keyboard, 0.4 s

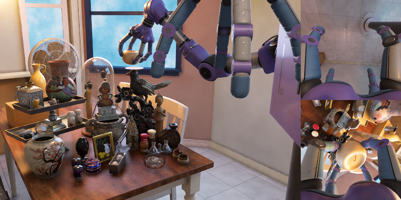R -96 178 1519, -43 88 18, -28 -32 90, 85, tips 0 -50 179, 54 0 178, 0 54 179, -52 0 178. L 121 73 450, 0 100 0, 12 0 99, 195, tips 0 110 179, 110 0 179, 0 -110 179, -110 0 179. Camera 666, 0 26 97, 100 0 0

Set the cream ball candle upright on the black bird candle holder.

R> d3 r1 w63 e2 x15
